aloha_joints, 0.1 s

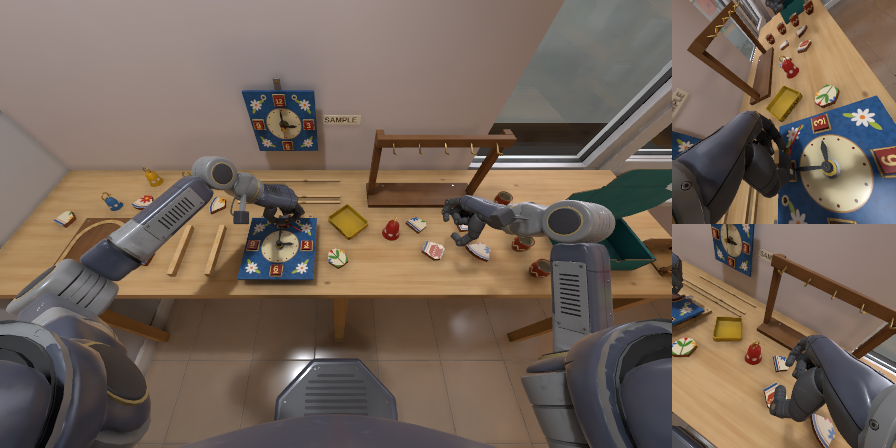R joints 86 36 -67 111 62 -82 0, 435 -270 991, 0 34 -94, 98 16 6, 19, tips 17 23 107, 17 71 108, 6 44 74, -10 40 66, -22 39 59. L joints 49 60 -82 85 83 -65 -43, 504 132 927, 0 0 -100, -34 94 -1, 0, tips 18 -35 106, 19 -56 108, 7 -44 67, -10 -41 59, -21 -40 53. Torso joints 637. Base. Head 0 55. Camera 105 0 1487, 57 0 -82, 0 -100 0
[0.860, 1.045, -1.436, 1.476, 1.457, -1.134, -0.750, 0.00, 0.018, -0.035, 0.106, 0.019, -0.056, 0.108, 0.007, -0.044, 0.067, -0.010, -0.041, 0.059, -0.021, -0.040, 0.053, 1.500, 0.622, -1.169, 1.943, 1.076, -1.432, 0.001, 0.20, 0.017, 0.023, 0.107, 0.017, 0.071, 0.108, 0.006, 0.044, 0.074, -0.010, 0.040, 0.066, -0.022, 0.039, 0.059, 0.637, 0.000, 0.000, 0.000, -0.002, 0.959]

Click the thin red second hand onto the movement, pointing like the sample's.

[0.851, 1.068, -1.434, 1.440, 1.563, -1.208, -0.938, 0.00, 0.018, -0.038, 0.105, 0.019, -0.054, 0.107, 0.007, -0.044, 0.066, -0.010, -0.041, 0.059, -0.021, -0.040, 0.053, 1.501, 0.620, -1.170, 1.943, 1.075, -1.432, -0.001, 0.21, 0.017, 0.023, 0.107, 0.017, 0.071, 0.108, 0.006, 0.044, 0.074, -0.010, 0.040, 0.066, -0.021, 0.039, 0.059, 0.637, 0.000, 0.000, 0.000, -0.003, 0.958]
